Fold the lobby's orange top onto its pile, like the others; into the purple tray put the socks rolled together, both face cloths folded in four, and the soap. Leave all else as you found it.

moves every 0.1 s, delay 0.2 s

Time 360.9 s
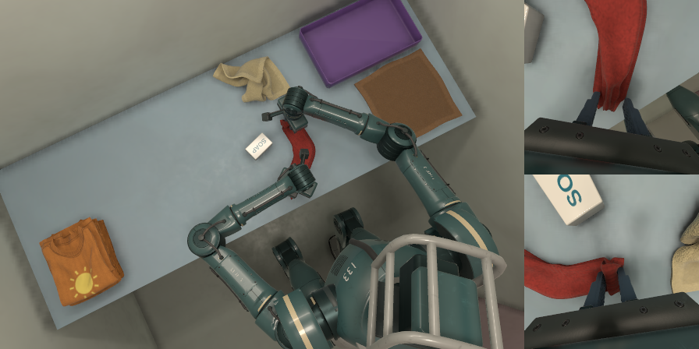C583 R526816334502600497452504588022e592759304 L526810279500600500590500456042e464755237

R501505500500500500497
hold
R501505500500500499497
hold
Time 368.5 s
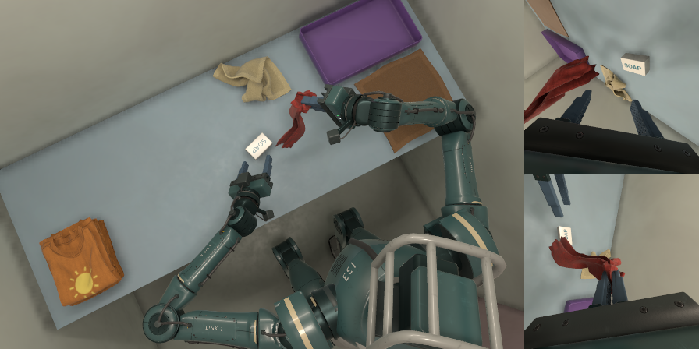C583 R527728325432565534442424530005e623738315 L498774296518554582411545490070e442739191

R493486511503495505500 L505496506505511512500
R492487511502495506500 L506496507505511513500e500491509
R491488514502495506500 L507496507505511513500e500492509
R490489516502496505500 L508495507505511513500
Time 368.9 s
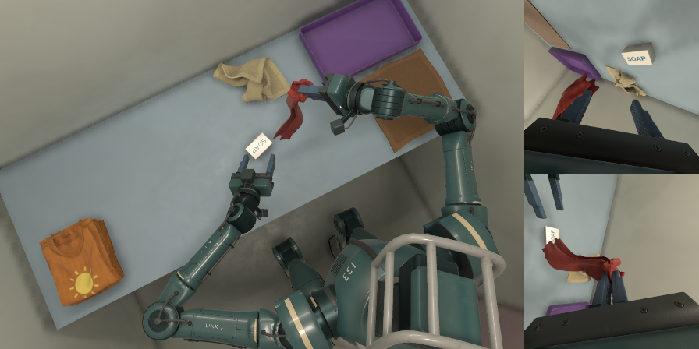C583 R524722330425558531447418522005e623738315 L500773298523551583404528509070e442737193

R489490516502496504500 L508496507504510511500
R489492516502497504500 L507496506504509510500
R492493514501498503500 L506497505503507508500
R494496509501498503500 L505498503502505506500
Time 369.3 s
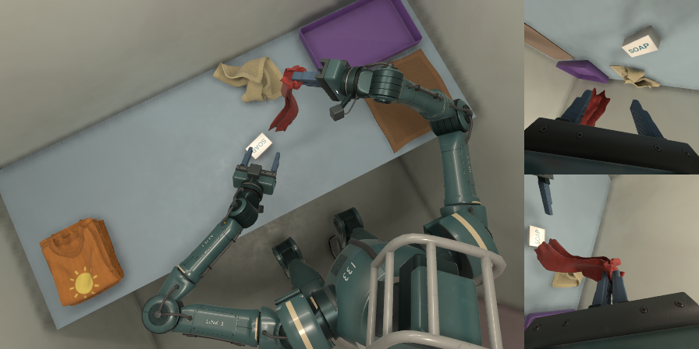C583 R519718337419552528451415517005e620738315 L503771301526550583404509525070e442735197

R497498504 L503499502
R499500502
hold
hold
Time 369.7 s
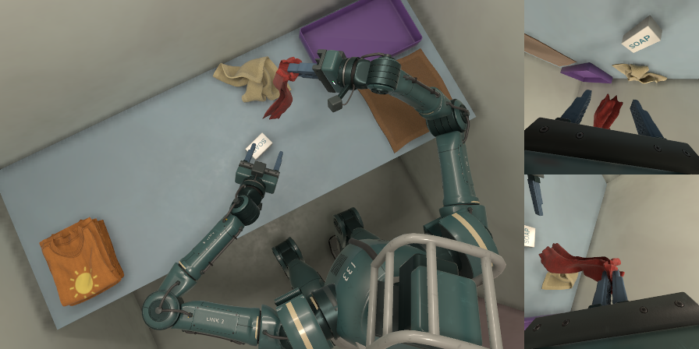C583 R518716340417550527453413516005e619738315 L504770302527550582405503530070e443734199

hold
hold
hold
hold
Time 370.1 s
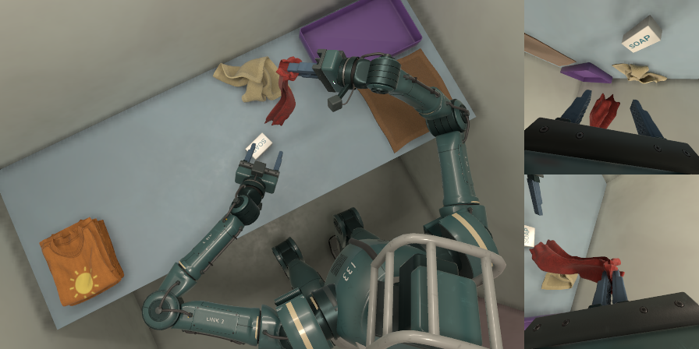C583 R518716340418550527453413516005e619738315 L504770302527550582405504530070e443734199

hold
hold
hold
hold
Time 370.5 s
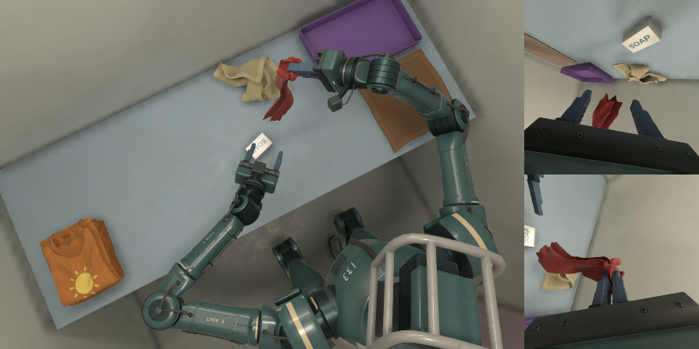C583 R518716340418550527453413516005e619738315 L504770302527550582405504530070e443734199

hold
hold
hold
hold
